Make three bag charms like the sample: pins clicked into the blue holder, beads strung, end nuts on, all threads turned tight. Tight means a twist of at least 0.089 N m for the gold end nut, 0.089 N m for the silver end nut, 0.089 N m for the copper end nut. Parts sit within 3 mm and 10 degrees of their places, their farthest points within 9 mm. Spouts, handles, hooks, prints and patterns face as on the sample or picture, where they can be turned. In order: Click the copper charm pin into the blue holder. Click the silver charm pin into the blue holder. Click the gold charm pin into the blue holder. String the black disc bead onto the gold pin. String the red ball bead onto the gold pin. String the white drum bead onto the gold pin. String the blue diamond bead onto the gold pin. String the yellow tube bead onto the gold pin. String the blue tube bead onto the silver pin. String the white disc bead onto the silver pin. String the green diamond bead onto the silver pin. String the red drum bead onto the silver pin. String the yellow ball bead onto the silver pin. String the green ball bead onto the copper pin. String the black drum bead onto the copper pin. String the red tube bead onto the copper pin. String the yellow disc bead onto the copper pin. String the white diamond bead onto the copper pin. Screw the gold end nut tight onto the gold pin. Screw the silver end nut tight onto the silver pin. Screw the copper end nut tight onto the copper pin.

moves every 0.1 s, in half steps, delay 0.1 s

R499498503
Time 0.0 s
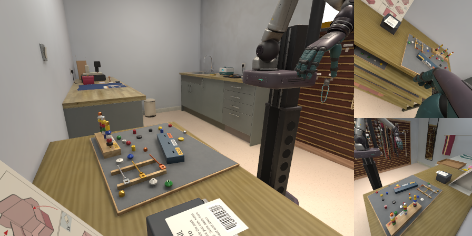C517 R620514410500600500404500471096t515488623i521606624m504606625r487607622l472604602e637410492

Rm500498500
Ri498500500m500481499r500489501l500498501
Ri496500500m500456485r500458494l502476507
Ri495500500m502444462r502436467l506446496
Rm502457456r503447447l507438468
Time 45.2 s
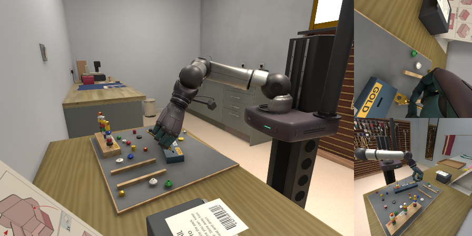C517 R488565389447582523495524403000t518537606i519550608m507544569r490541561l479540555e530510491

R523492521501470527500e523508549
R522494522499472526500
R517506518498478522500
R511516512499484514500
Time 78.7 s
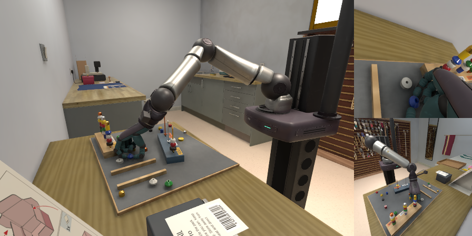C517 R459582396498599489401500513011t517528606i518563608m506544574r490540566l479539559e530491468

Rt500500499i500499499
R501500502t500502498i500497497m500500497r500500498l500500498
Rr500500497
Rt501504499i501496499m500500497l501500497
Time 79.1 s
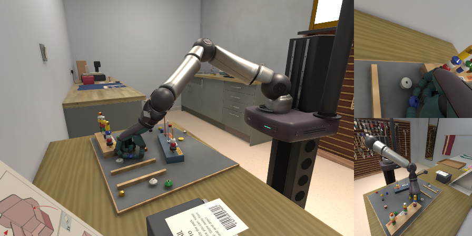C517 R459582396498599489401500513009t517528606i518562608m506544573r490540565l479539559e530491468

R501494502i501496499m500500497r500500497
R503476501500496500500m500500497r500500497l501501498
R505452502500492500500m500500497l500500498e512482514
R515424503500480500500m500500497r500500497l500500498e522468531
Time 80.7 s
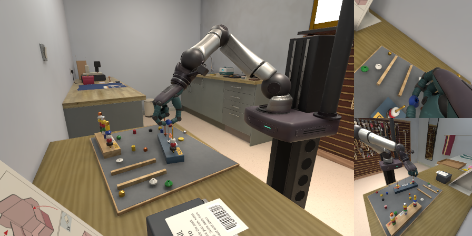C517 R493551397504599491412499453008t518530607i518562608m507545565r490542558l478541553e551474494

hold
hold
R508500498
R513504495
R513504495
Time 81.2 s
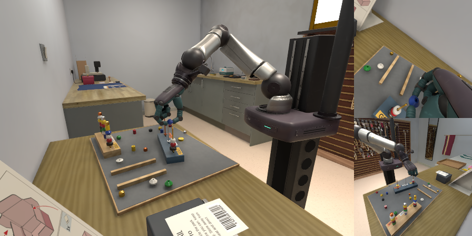C517 R494551397505599491412500452008t518530607i518562608m507545565r490542558l478541553e552474494

R510504497
R504506500
R503510501
R503512501
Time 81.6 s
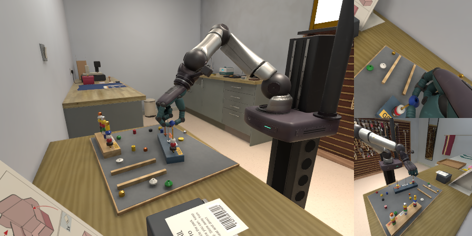C517 R496552396505599491412500452008t518530607i518562608m507545565r490542558l478541553e552474493

R503516501
R503524501
R503534501e485512497
R503540501
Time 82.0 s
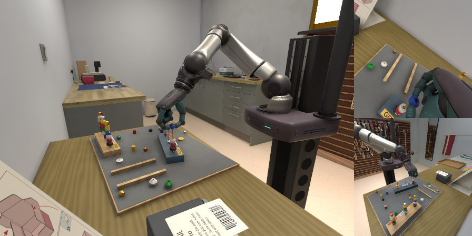C517 R496555396505599491412500452008t518530607i518562608m507545565r490542558l478541553e551474492

R503540501
R501532502
R501522502
hold
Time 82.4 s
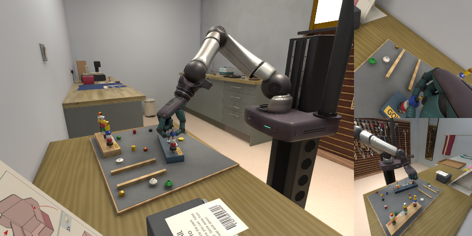C517 R496562396505599491412500452008t518530607i518562608m507545565r490542558l478541553e548476492

hold
hold
R503498501
R503492501t500501500i500499500
R503470501t500499500i500501500
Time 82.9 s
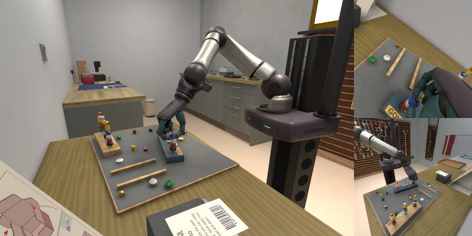C517 R496564396505599491412500452008t518530607i518562608m507545565r490542558l478541553e548476491

R497448502500498500500t500496501i500503500e516492512
R475442512501494502500t500494500i500505499e507508521
R445452524503488501500t499493499i499507499m500499504r500500503l500499502
R416474534504484503500t499495501i499505500m500499507r500500504l500499504
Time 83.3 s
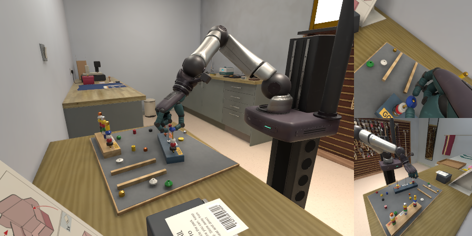C517 R494556397504600491413500450015t518526607i518566608m507545565r490542558l478541553e550475493

R397492542506482503500t499498499m500499507r500499503l500499503
R392508544506480503500t499501500m500500505r500500502e456578520
R392518544505478504500m500500503r500500502l500500502e453586515
R397538542505478504500r500500502e452592509
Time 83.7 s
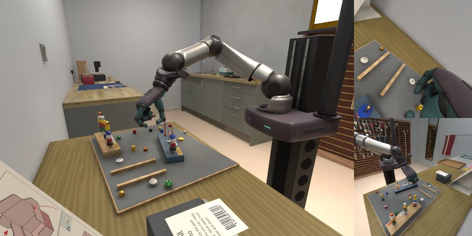C517 R476555404504600495419500441019t517523607i517570608m507544572r490541561l478540556e544485497

R409556537506480506500t500501500r500500502e455590502
R431578527506480506500m500500501r500500502l501500502e462582498
R456588520506482506500r500500502e471570498
R478580510503484505500e478558498
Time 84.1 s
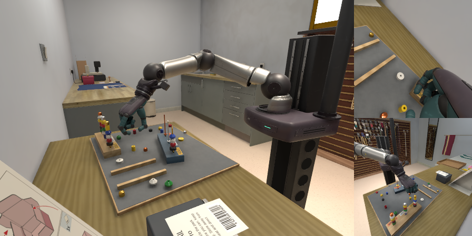C517 R460565410502600498427500431018t517524607i517570608m507543574r490541564l478540558e536501498

R491562505503488505500r500499501l500499501e487542501
R498536501r500499501
hold
hold
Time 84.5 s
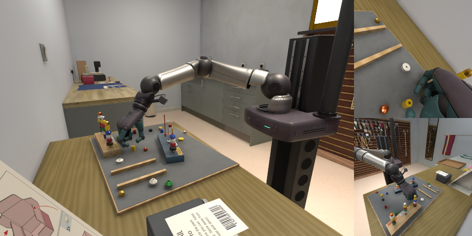C517 R458576411500600500432500426017t517524607i517570608m506544574r490540566l478539560e534509498

hold
hold
R503514501t501505500i500495500
R502526499
R502530499i501495500
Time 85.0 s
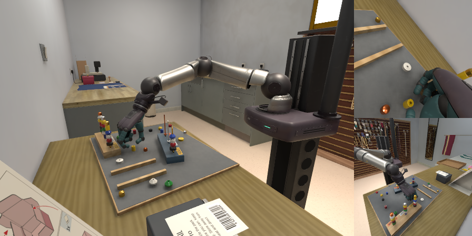C517 R458577411500600500432500426014t517526607i517568608m507544574r490540566l478539560e534509498

R500520500i501494500
Rt500501500
R503502501t499497500i500495500
Rt499496500i500494500
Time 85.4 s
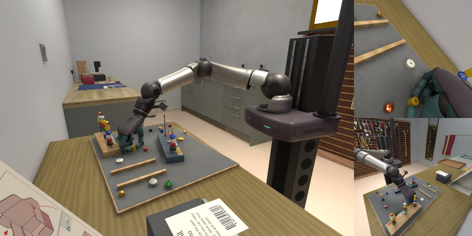C517 R458581411500600500432500427008t518530607i518561608m507544574r490540566l478539560e533511498

hold
Rt500498500i501494500
Ri501494500
Rt500501500i500499499
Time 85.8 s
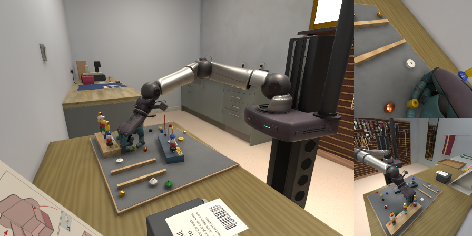C517 R458581411500600500432500427009t517526607i519555609m507544574r490540566l478539560e533511498

Rt501505499i501498498m500500498r500500499l501501499
Rt501506498i501497497m500500497r500500497l501500497
R502496499
R504480500t500503499i500495498m500500497r500500497l501500497
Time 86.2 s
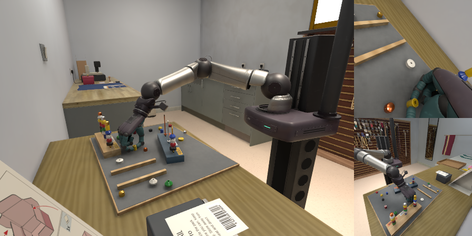C517 R458581411500600500432500427005t518529606i519554608m507544572r490540564l479539558e533511498

R510460497500504500500i500495498m500500497r500500497l501500497
R534442488500510500500m500500497e514454501
R560432476500516500500m500500497r500500497l500500498e524428498
R580430467500520500500
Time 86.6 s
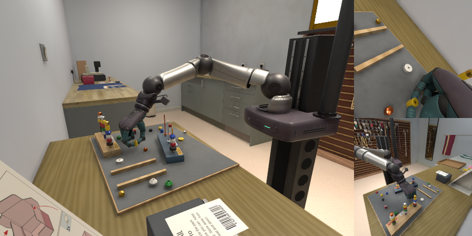C517 R461574410500600500430500429004t518530607i519555609m507544569r491540561l480539555e534507498

R589428462500524500500m500500497l500501498
R593428462500524500500r499501498
R593428462500524500500e546402472
R590432464500524500500m500501499l500501499e546414472
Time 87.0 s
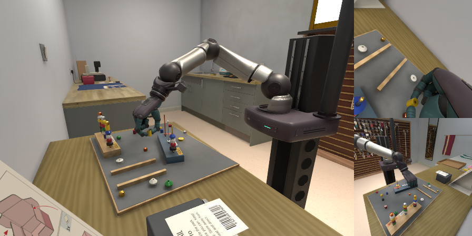C517 R476562403499600500421500439004t518530607i519555609m507544566r490540558l479540553e541489496

R582438466499522498500
R568452471499518498500r500502499
R553468480499512498500
R533484489500508500500
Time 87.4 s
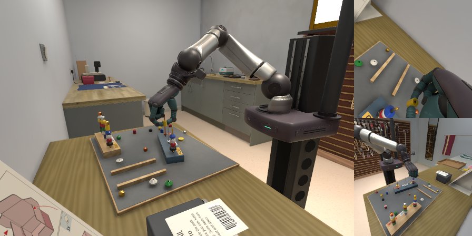C517 R490552397500600500414500450005t518530607i519555609m507545565r490542557l479541552e549475491

hold
hold
hold
hold
R507500501
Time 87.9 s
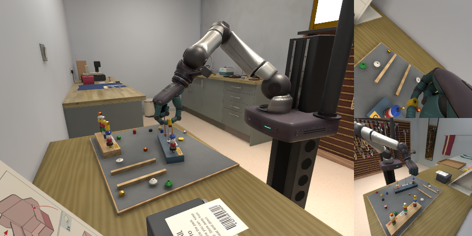C517 R493550396500600500412500452005t518530607i519555609m507545565r490542557l479541552e551471489

R513504499
R513506499
R509506500
R504506500t498501499i501494497
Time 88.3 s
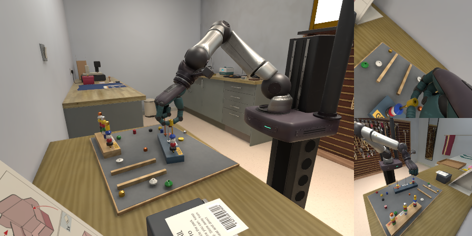C517 R494551396500600500412500452005t518530607i519555609m507545565r490542557l479541552e552471489

R503508501
R503512501
R503516501
R503522501
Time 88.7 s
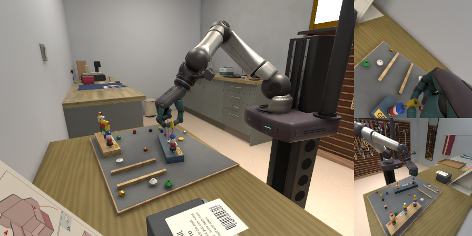C517 R494553396500600500412500452005t516530607i519554608m507545565r490542557l479541552e551471488

R503528501e486514499
R502526503e487514501
R502520503e489510501
Re495504498
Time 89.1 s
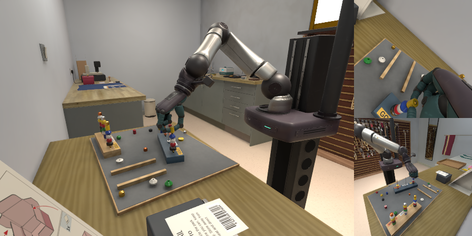C517 R494558396500600500412500452005t516530607i519554608m507545565r490542557l479541552e549473488

R503504501
hold
hold
hold
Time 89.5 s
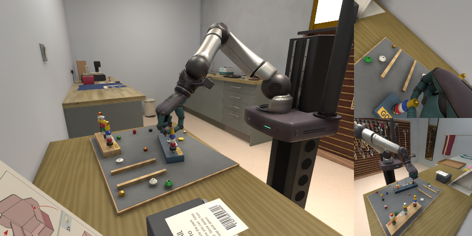C517 R494559396500600500412500452005t516530607i519554608m507545565r490542557l479541552e549473488

R501496502t501501499i501497498
R501490502t500501500i500499500
R500466504t500498500i500501500
R500444512499500498500t499496500i499504500
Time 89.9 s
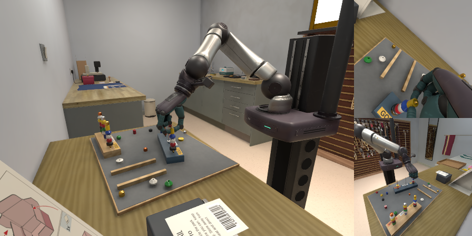C517 R494558396500600500412500452005t516530607i519555609m507545565r490542557l479541552e549473488

R490436544t499493500i499509499m500500501r500500501l500500501e534492545
R482448583496502497500t499490500i498516498m500499505r500499504l500499504e543506572
R476476612495502498500t501496500i499512499m500500506e546522591
R474500625494502497500t501502500i499506500m500500506l500499502e546532594
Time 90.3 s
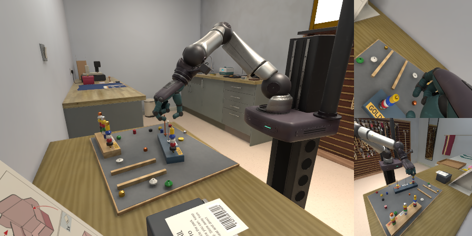C517 R492548405501600499412500453019t515521607i517567608m507544568r490542560l478540554e554471494

R473516628m499500505r500500502l500500502e542542591
R473522628496502497500r500500502e540548588
R475528627496502497500l500500503e540556583
R476536626496502497500m500500501r500500502e539560577
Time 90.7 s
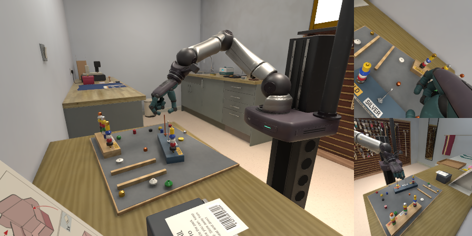C517 R487551427502600496412500453017t516524607i517570608m506544574r490541562l478540557e562478510

R477550618496502497500r500500502e534564568
R478564608495502498500l501500501e527566561
R483582588495502498500r500500502e516566549
R487592567496502497500r500499501e504562537
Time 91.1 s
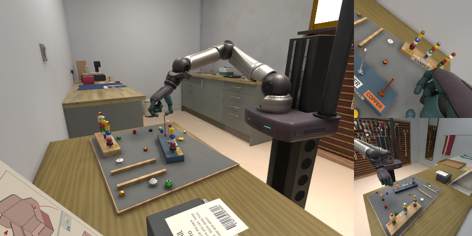C517 R483560447504600493411500454017t516525607i517570608m506544574r490541564l478540559e568489523

R494586538496502497500r500499501e494550522
R498568517r500499501e490534510
R502540503e493518504
R503518501
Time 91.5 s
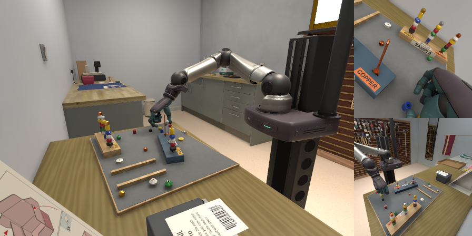C517 R482574454505599490411500455017t516525607i517570608m506544574r490540566l479540559e568499528

hold
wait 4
R503498498
hold
hold
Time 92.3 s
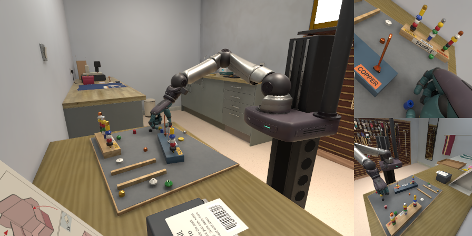C517 R482576454505599490411500455017t516525607i517570608m506544574r490540566l479540559e568500528

hold
R502514499t501505500i501495500
R502528499
R502532499i501495500
R502522499i500495500
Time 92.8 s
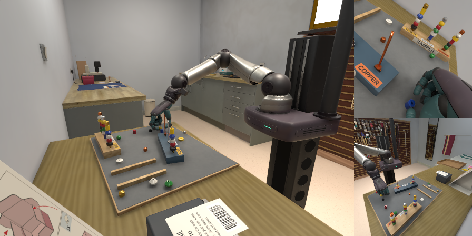C517 R482578454505599491411500455012t517528607i518566608m506544574r490540566l479540559e567500528

Ri500495500
Rt500501500i500495500
Rt500503500i501494500
Rt500504500i501494500
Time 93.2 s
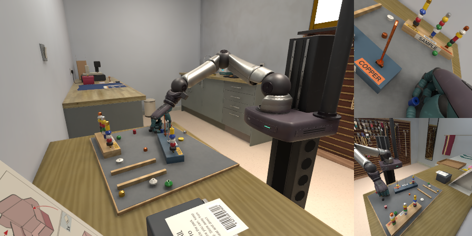C517 R482581454505599490411500455007t517530607i518561608m506544574r490540566l479540559e566501528

Rt500504499i501494499
Rt500500499i500498499
Rt501503497i501497497m500500498r500500498l500500499
Rm500500497r500500497l500500497
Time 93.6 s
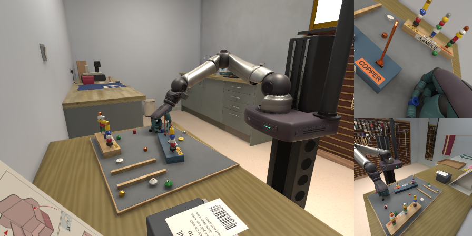C517 R482581454505599490411500455004t517532607i519557609m506544574r490540566l479540559e566501528

Rt501505498i501496498m500500497
R502496499t500503499i500495498m500500497r500500497
R502476499m500500497r500500497l501501498
R502452499500502500500m500500497l501501498e512484500
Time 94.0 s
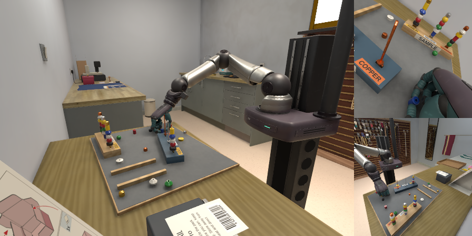C517 R482581454505599490411500455003t518533606i519558608m506544571r490540563l479540556e566501528

R502418499m500500497r500500497l501501498e520470498
R504396495500504500500m500500497l500500498e524460494
R507384480500506500500e521446484
R512386459500506500500m500501498r500501498l500501498e513438474
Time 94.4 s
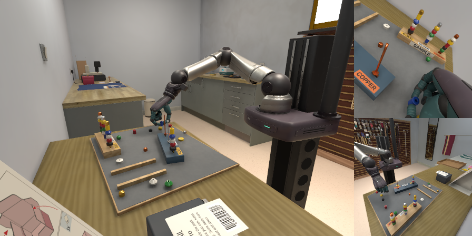C517 R482569454505599490410500456003t518533607i518558608m506544567r490540560l479541554e569496528

R518402430500506500500e498432460
R525424406500506500500e487432448
R530448389500506500500m500500499r499501499e475434436
R531466379500506500500e469436428
